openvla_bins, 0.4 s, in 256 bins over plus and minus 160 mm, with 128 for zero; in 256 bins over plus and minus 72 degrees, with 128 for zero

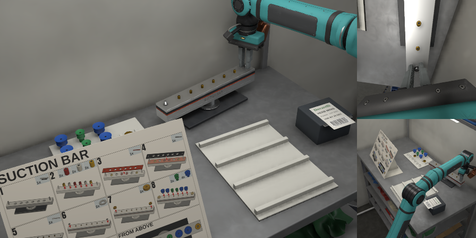R 228 -189 1510, 5 81 59, -80 -33 51, 14. Base. Camera 849, -4 -81 -59

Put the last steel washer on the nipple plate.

128 129 129 128 128 128 22 128 128 128
